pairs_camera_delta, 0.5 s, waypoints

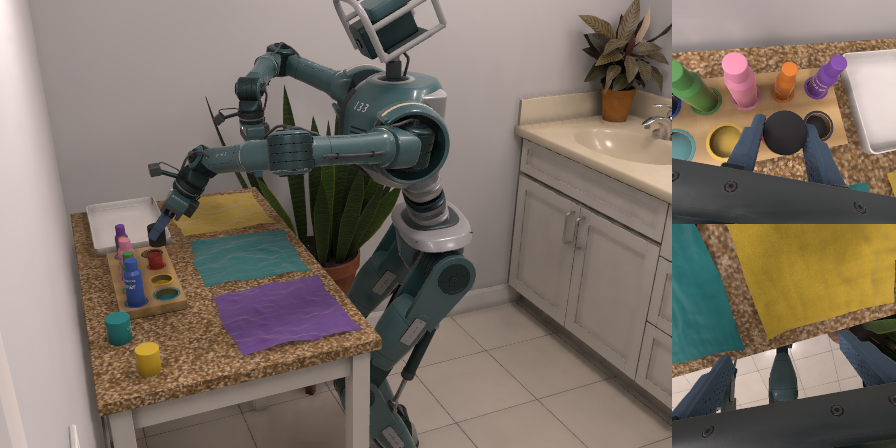R -221 -158 1909, 1 91 40, -29 -38 88, 110. L -416 14 1637, -60 74 30, -2 -40 92, 39. Base. Camera 785, -1 -91 -40

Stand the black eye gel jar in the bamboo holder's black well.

R: position x=+0 y=+0 z=+0 | L: position x=-31 y=-10 z=+55 rotation rx=+0.0 ry=+0.0 rz=+0.1 grip=-3 | base forward=+0 left=+0 turn_left=+0.0
